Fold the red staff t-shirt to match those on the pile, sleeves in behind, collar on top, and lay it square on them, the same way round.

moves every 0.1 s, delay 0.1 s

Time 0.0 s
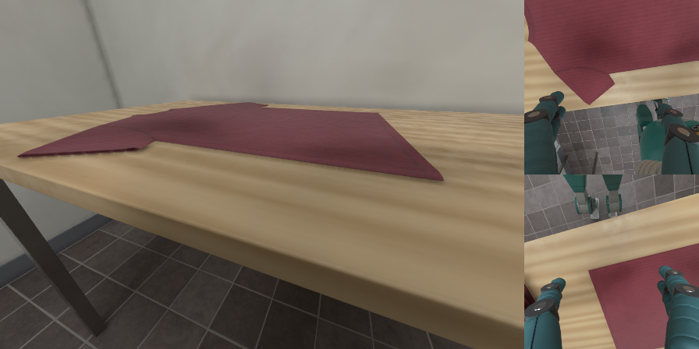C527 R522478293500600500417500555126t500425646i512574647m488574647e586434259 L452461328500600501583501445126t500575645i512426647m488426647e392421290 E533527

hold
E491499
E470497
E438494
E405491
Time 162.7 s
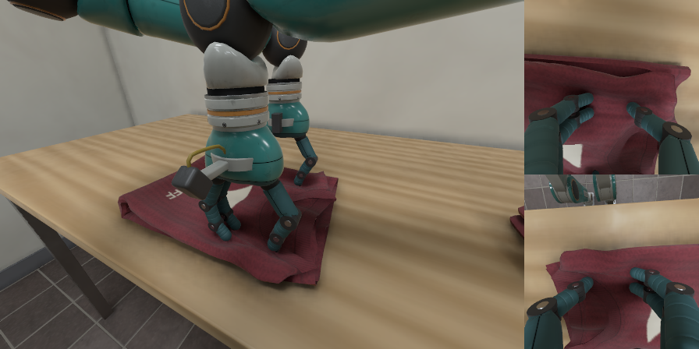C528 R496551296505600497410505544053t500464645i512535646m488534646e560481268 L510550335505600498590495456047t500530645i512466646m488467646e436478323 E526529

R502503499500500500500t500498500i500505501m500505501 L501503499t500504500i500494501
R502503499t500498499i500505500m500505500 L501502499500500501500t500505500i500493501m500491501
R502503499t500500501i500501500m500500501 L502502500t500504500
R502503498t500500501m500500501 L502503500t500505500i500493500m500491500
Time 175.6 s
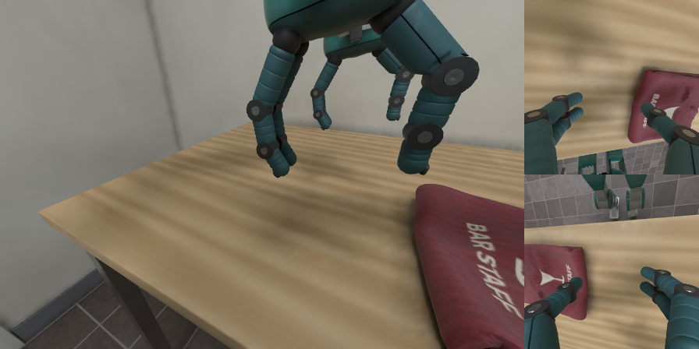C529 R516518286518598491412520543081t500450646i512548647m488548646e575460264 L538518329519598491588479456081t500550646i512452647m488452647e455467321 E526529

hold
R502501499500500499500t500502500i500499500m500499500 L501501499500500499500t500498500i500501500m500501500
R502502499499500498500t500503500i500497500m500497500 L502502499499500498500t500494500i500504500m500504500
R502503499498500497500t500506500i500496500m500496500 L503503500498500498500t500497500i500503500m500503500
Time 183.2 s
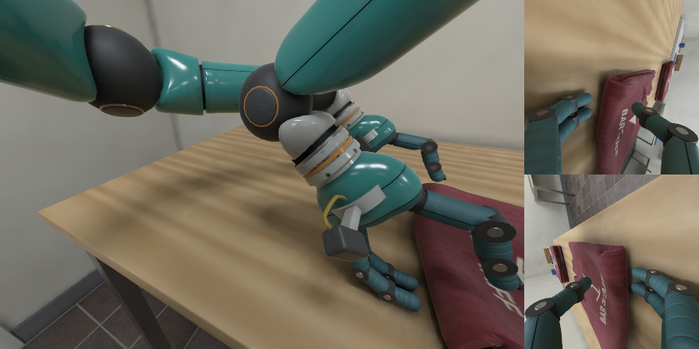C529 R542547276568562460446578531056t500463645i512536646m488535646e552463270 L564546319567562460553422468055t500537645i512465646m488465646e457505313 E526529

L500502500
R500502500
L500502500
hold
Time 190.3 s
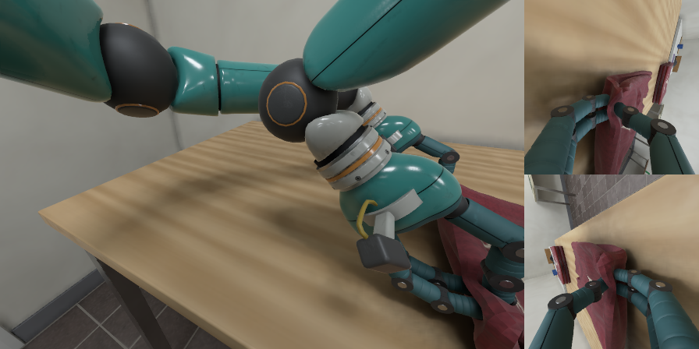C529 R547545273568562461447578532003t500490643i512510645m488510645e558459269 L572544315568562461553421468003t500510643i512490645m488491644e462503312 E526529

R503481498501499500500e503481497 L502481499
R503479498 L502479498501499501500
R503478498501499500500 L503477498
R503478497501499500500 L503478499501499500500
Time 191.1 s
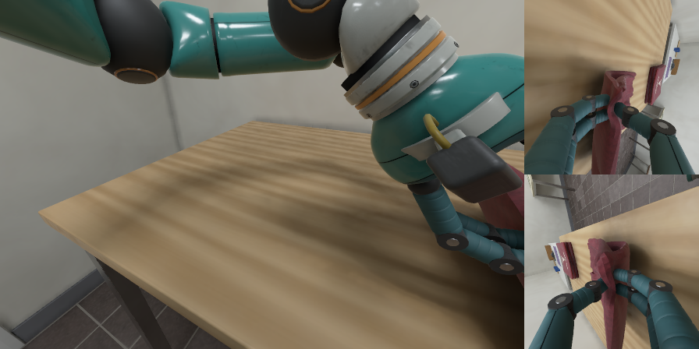C529 R550528272569563465445577533003t500490643i512510645m488510645e562445266 L574528314569564465555423467003t500510643i512490645m488491644e461494316 E526529

R503478497500499500500e501475491 L503478499
R503477498500499501500e497472490 L503477498i500520490
R503478497499500501500e500476490 L502478498
R503478497e504482491 L502477498500499501500
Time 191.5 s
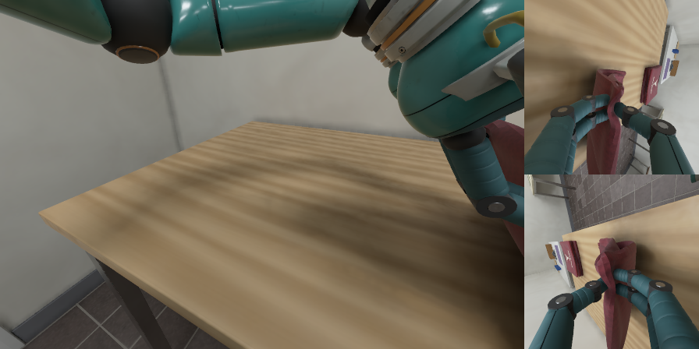C529 R551519270569564466444576533003t500490643i512510645m488510645e563436262 L575518313568564466556424468003t500510643i512490645m488491644e462489317 E526529

R503478497499499501500e505484491 L502477499
R503478497e507484490 L502479498499500501500
R503477498e501479489 L503476498499500501500
R503478498e496476487 L503478498
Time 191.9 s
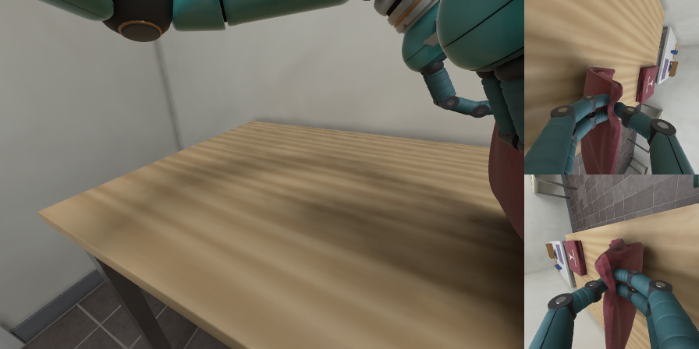C529 R552509269568565466443576531003t500490643i512510645m488510645e565428258 L576509312568565466557424469003t500510643i512490645m488491644e463483318 E526529

R503481497500500501500e498480488 L502481498e503491499
R503482498 L501482499500499500500e502490502
R502488498 L501490499
R501487499i500480490 L501485500500500500500
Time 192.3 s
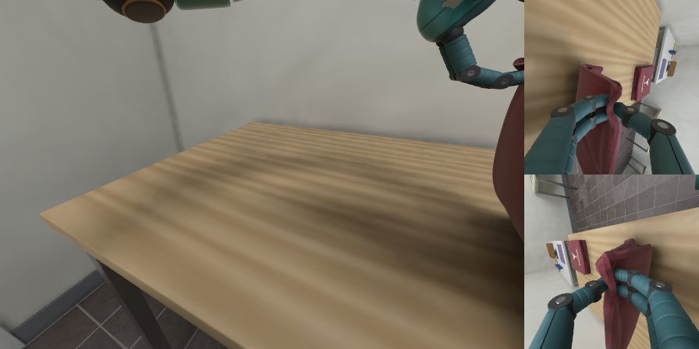C529 R554501268567566466442575531003t500490643i512510645m488510645e565419253 L577500311567566466559425470003t500510643i512490645m488491644e465477319 E526529

R501490498499500500500 L501490499
R501494498 L501494499
hold
L500499500
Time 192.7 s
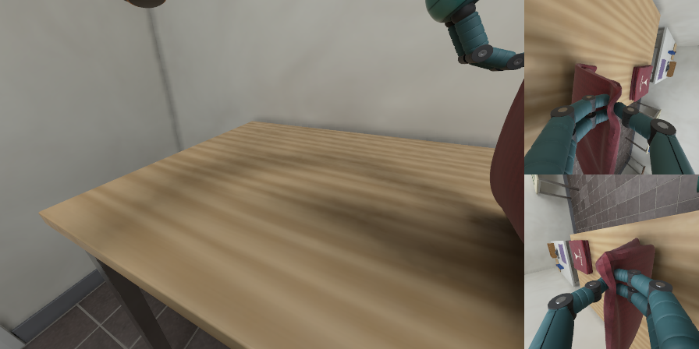C529 R554497267567566466442575531003t500490643i512510645m488510645e566418251 L577496311567566466559425470002t500510643i512490645m488491644e466476318 E526529

hold
hold
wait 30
R500499500 L500499500
R500498500 L500498500
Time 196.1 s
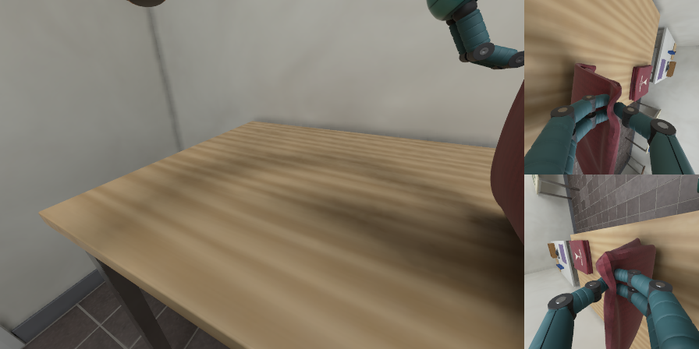C529 R554497267567566466442575531003t500490643i512510645m488510645e566418251 L577496311567566466558425470002t500510643i512490645m488491644e466476318 E526529

R500496500 L500496500
R500494500501499501500 L500494500500500501500
R500492500 L500492500
R500490499 L501490499
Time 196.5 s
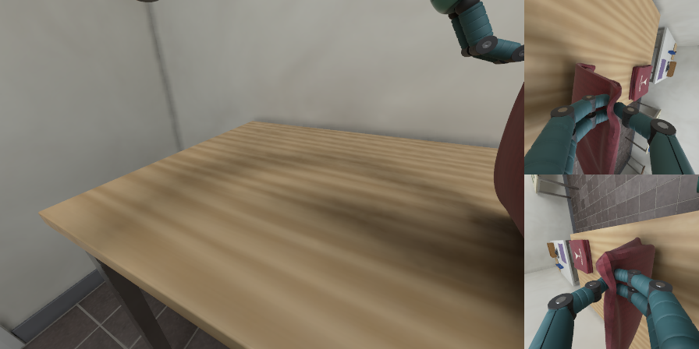C529 R554495267567566467441575531003t500490643i512510645m488510645e566417250 L577494311567566466559425470002t500510643i512490645m488491644e466474318 E526529

R500489499 L501489499
R501486500 L500486500
R501484500 L500484500501500501500
R501483499500500501500 L501482500
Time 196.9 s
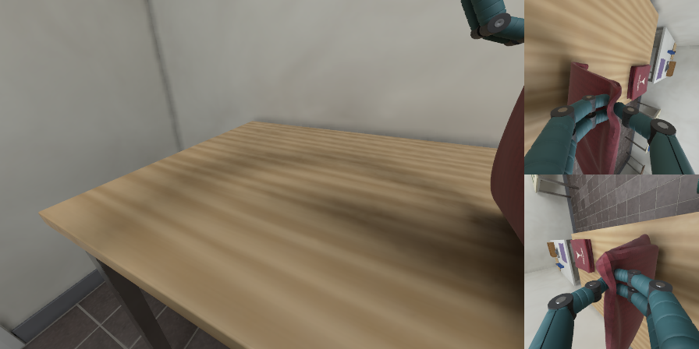C529 R555489267567567467441575531003t500490643i512510645m488510645e568414247 L577488311566567467560426469002t500510643i512490645m488491644e468470318 E526529

R501483499e502490490 L501483499500500501500
R501482499e501490490 L501482499
R500482499500500500500e501491491 L501482499500500501500
R500482499e502492491 L501482499
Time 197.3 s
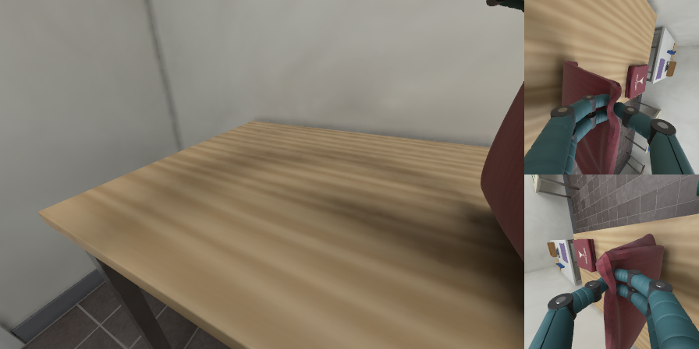C529 R555482267566567467440574531003t500490643i512510645m488510645e568411244 L578481310566568467560426470002t500510643i512490645m488491644e469466318 E526529

R501481499500500501500e503492490 L501482499
R501482499 L500483500500499501500
R501481499 L500480500
R501482499501500500500 L501481499501500501500
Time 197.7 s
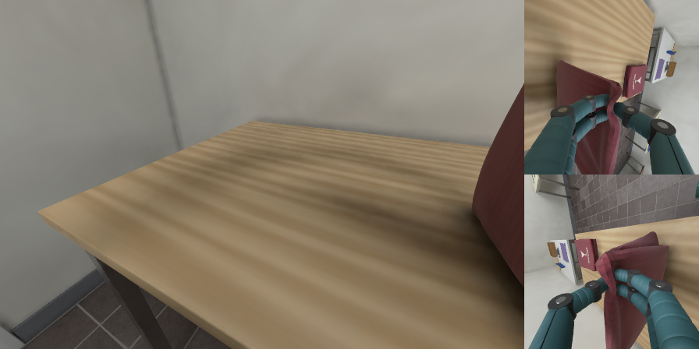C529 R555474266565568467439573531003t500490643i512510645m488510645e569407240 L578473310565569468561427470002t500510643i512490645m488491644e471461317 E526529

R501482499501500501500 L501482499
R501482500 L501482499
R501482500 L501482500
R501482499500500500500e497490490 L501482500500500501500
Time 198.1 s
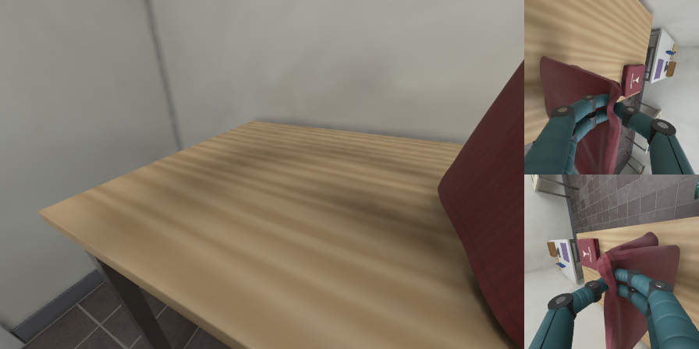C529 R556466266565569468438572532003t500490643i512510645m488510645e570405237 L578465310565569468562428469002t500510643i512490645m488491644e473456315 E526529

R501482499500500501500e494487487 L501482499
R501481499e492486485 L500482498501500501500
R501483499e492489487 L500484500
R501482499e492489486 L501482500
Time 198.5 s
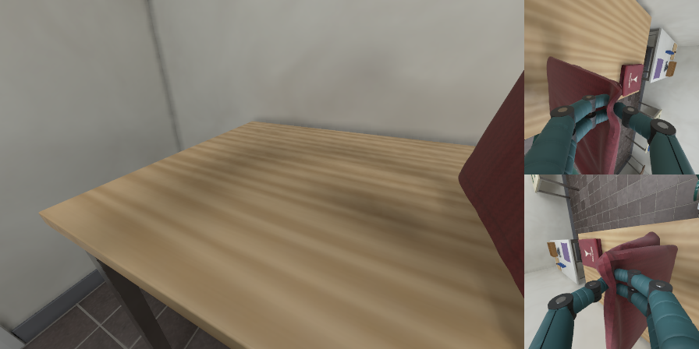C529 R556459266564570468437571532003t500490643i512510645m488510645e568401232 L578458309564570468563429469002t500510643i512490645m488491644e475451313 E526529

R501483499500500500500e492489487 L501483499500500501500
R501485499501499501500e492490488 L501486499
R500487500e493492490 L501487499
R501490500e494495493 L500492500
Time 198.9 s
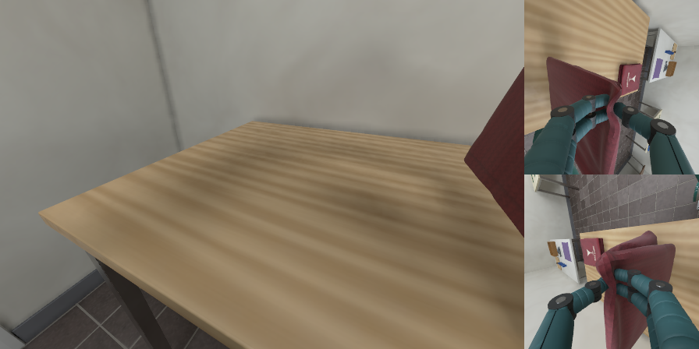C529 R557452265563571469436570532003t500490643i512510645m488510645e565396226 L579451309563571469564430468002t500510643i512490645m488491644e478446310 E526529

R501491500e495495494 L500491500
R500493500e496496495 L500493500
R500496499e497498497 L500495500
R500499500e498499499 L500499500
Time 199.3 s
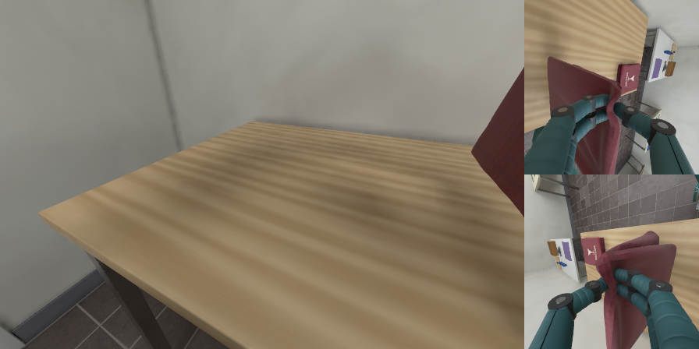C529 R557449265563571470436570532003t500490643i512510645m488510645e563394223 L579448309563571469564430469002t500510643i512490645m488491644e479443309 E526529

R500499500
hold
hold
hold
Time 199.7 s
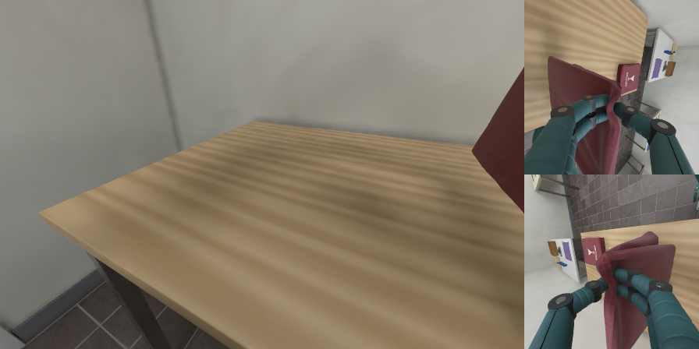C529 R557448265563571469436570532003t500490643i512510645m488510645e562394223 L579448309563571469564430469002t500510643i512490645m488491644e479443308 E526529

hold
L500499500 E497500
E481496
E451489
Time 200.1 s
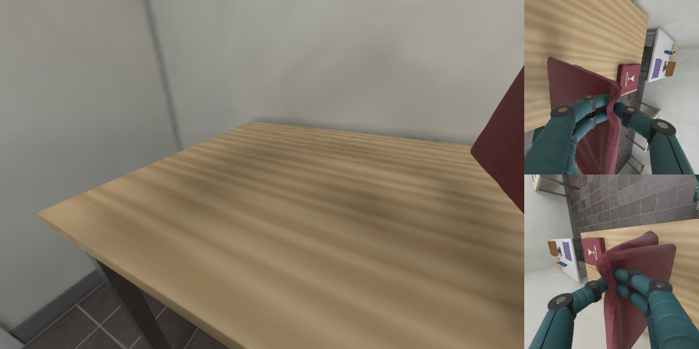C529 R557448265564571470436570531003t500490643i512510645m488510645e562394224 L578448309563571469564430469002t500510643i512490645m488491644e479443308 E525529

E416481
E387475
E370471
E368471
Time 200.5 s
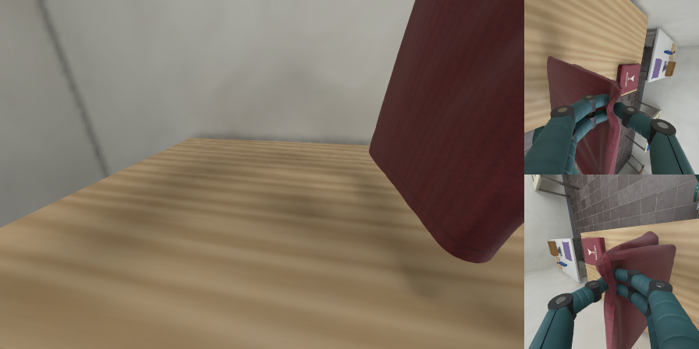C524 R539450283570571494429570507003t500490643i512510645m488510645e559396246 L544449332570571493571430493002t500510643i512490645m488491644e452445296 E505524

L500500500500500501500 E382474
E410480
E446488
hold
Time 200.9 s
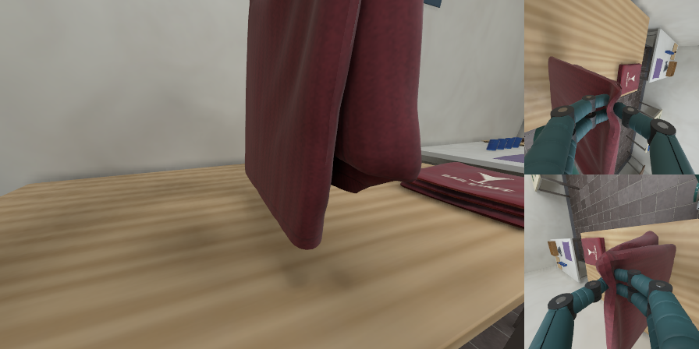C518 R508453296565571527434570473003t500490643i512510645m488510645e543398272 L490452341565572526566430527002t500510643i512490645m488491644e425447267 E477518

hold
hold
hold
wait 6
B500498500
